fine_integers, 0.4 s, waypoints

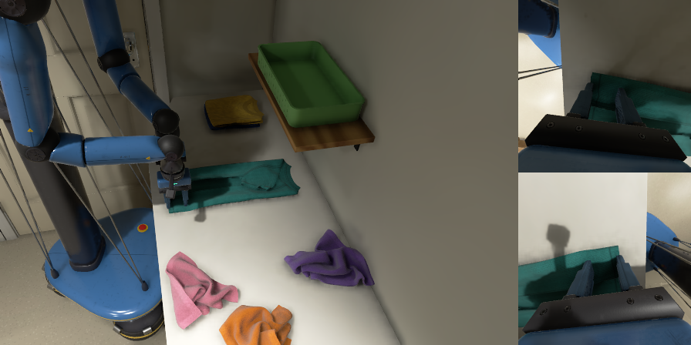R 320 -165 818, 0 0 -100, -97 -23 0, 43. L 292 -43 819, 0 0 -100, 98 22 0, 42. Base. Camera 493 -983 1759, 7 71 -70, 100 -3 7
32032,-16468,81829,24639,-19487,48,4254,29198,-4329,81878,19639,24514,78,4210,0,0,0

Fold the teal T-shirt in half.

32137,-16453,81433,24639,-19487,47,4252,29283,-4344,81391,19637,24514,81,4208,-4,13,0
